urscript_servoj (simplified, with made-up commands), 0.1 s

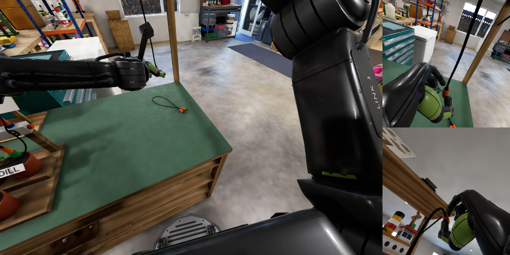R joints 123 8 -76 53 -3 -43 78, 655 -47 734, 100 0 0, 0 0 100, 2, tips 19 33 107, 20 57 108, 6 45 62, -10 43 56, -22 42 51. L joints 117 24 -110 103 41 -64 155, 613 6 271, 58 -59 -56, -77 -63 -13, 13, tips 17 -27 107, 17 -67 108, 6 -43 74, -10 -40 66, -22 -39 59. Torso joints 376. Base. Camera 101 -16 493, 65 -14 -74, -21 -98 0
right: servoj([2.1518, 0.1482, -1.3177, 0.9220, -0.0466, -0.7581, 1.3552])
right: rq_move(248)
right: set_thumb([0.019, 0.033, 0.107])
right: set_index([0.020, 0.057, 0.108])
right: set_middle([0.006, 0.045, 0.062])
right: set_ring([-0.010, 0.043, 0.056])
right: set_little([-0.022, 0.042, 0.051])
left: servoj([2.0442, 0.4160, -1.9206, 1.7982, 0.7121, -1.1096, 2.7140])
left: rq_move(219)
left: set_thumb([0.017, -0.027, 0.107])
left: set_index([0.017, -0.067, 0.108])
left: set_middle([0.006, -0.043, 0.074])
left: set_ring([-0.010, -0.040, 0.066])
left: set_little([-0.022, -0.039, 0.059])
set_torso([0.376])
set_base([0.000, 0.000, 0.0000])

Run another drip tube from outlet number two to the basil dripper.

right: servoj([2.1521, 0.1475, -1.3177, 0.9209, -0.0459, -0.7577, 1.3548])
right: rq_move(255)
right: set_thumb([0.020, 0.040, 0.103])
right: set_index([0.020, 0.048, 0.104])
right: set_little([-0.022, 0.042, 0.050])
left: rq_move(233)
left: set_thumb([0.018, -0.032, 0.107])
left: set_index([0.018, -0.062, 0.108])
left: set_middle([0.006, -0.043, 0.073])
left: set_little([-0.021, -0.039, 0.059])
